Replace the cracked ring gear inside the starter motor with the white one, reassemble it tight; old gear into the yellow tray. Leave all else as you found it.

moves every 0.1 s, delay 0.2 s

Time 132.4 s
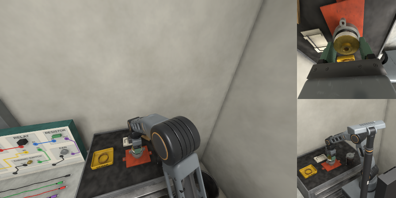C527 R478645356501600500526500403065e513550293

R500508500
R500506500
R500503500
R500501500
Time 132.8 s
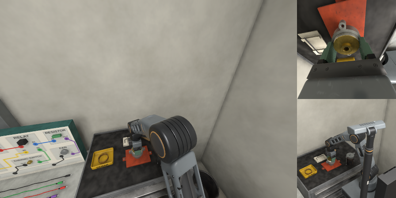C527 R478649356501600500526500403065e512551295

hold
hold
R500501500500500500516
hold
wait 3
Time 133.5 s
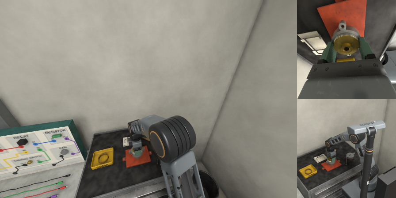C527 R478649356501600500526499403068e512551295

hold
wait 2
R501495500
R501489500
R501482501
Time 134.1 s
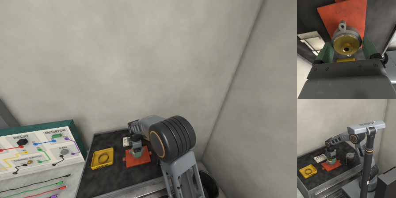C527 R478649356501600500526500403081e512551295

R501477505500500500493
R505476515
R510477526
R514480536
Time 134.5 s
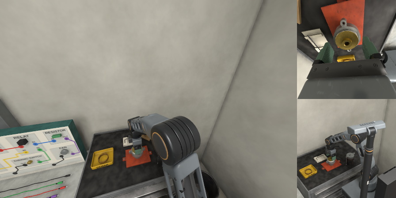C527 R479642357501600500526500403081e513550293

R516482543
R517485546
R517488547
R517491547
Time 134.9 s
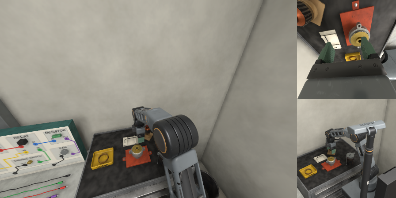C527 R484633371501600499525499403074e514553299

R517494546
R515500540
R512504532
R507507520
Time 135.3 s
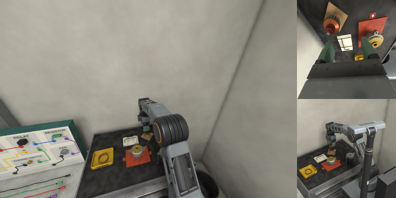C527 R491629391501600499525499403074e514561312

R504508510
R501505503
hold
R500500500
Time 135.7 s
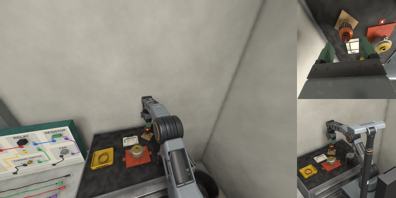C527 R495632401501600499525499403074e515568320

R500500500500500501500
hold
hold
hold
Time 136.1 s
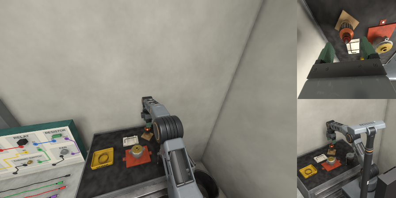C527 R495632401500600499525499403074e515568320

R500504500
R501509500
R501517500
R500524501
R500528500
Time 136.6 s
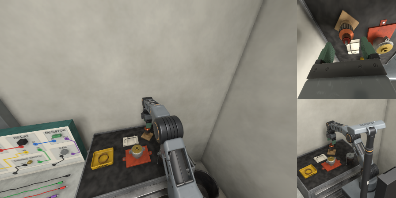C527 R495634401500600499525499403074e515569321

R500527500
R500520500
R500513500
R500506500
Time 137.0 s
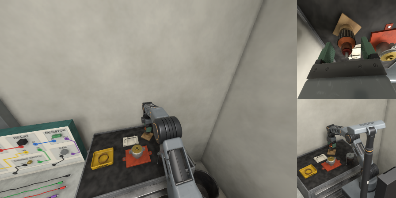C527 R495645401500600499525499403074e514571323

hold
hold
R500500500500500500460
R500500500500500500460
R500500500500500500460
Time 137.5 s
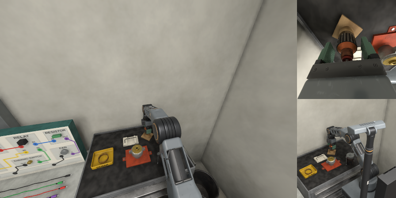C527 R495648401500600499525499403074e514572323

R500500500500500500460
R500499500500500500460
R500499500500500500460
R500500500500500500490
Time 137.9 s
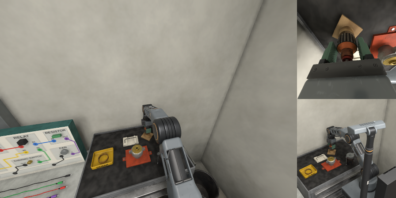C527 R495648401500600499525499403054e514572323

R500500500500500500490
R500499500500500500490
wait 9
R501493500
R501486500
R500475500
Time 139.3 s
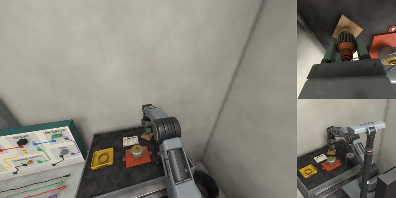C527 R495648401500600499525499403051e514572323

R499466497
R496466490
R493471480
R488475467
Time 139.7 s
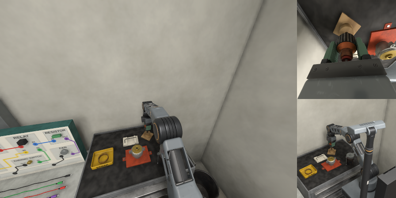C527 R495640401500600499525499403051e515570321

R484476458
R482478452
R482482451
R482486450
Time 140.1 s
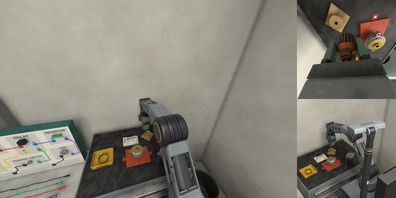C527 R491629388500600500525500403051e515559310

R482489451
R484494456
R487500465
R491505478
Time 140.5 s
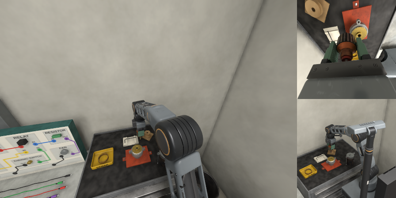C527 R483624368500600500525500403051e516550293

R495506488
R499503495
R500500499
hold
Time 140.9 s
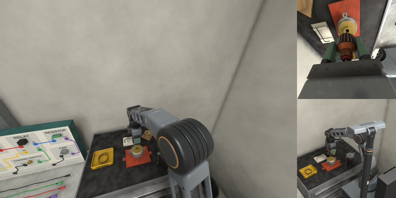C527 R479626357500600500525500403051e517547287

R500498500
hold
hold
hold
R500502500
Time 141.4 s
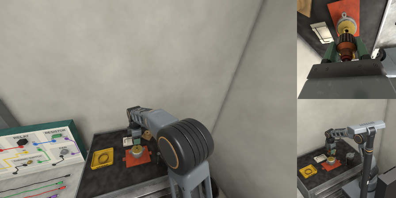C527 R479626356500600500525499403051e517547287

R500506500
R500509500
R500511500
R501512500
R501511500
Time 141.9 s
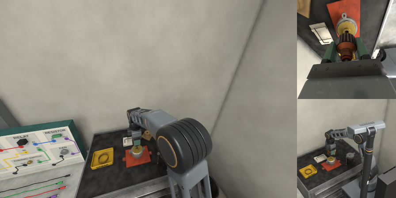C527 R479629357500600500525499403051e516547288

R500510499
R500509500
R500507500
R500505500
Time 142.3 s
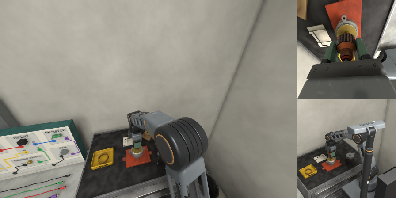C527 R479635357500600500526500403051e515548290

R500503500
hold
hold
R500501500500500500523
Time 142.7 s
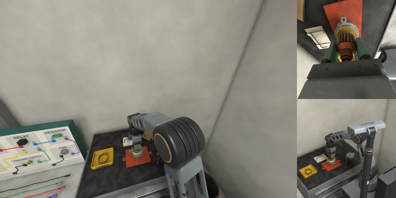C527 R479638356500600499526499403051e514549291

hold
hold
hold
hold
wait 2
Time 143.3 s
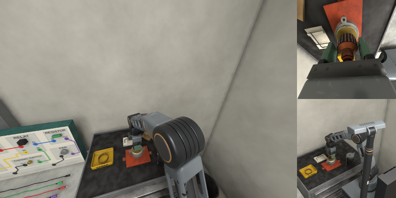C527 R479638357500600499526499403066e514549291

hold
hold
hold
R500495500
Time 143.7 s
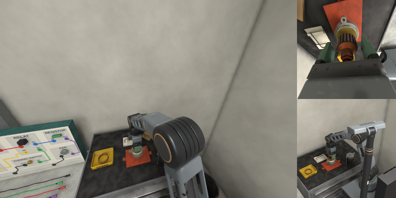C527 R479638357500600499526499403074e514549291

R500489500500500500520
R502480500
R506474499
R516475497
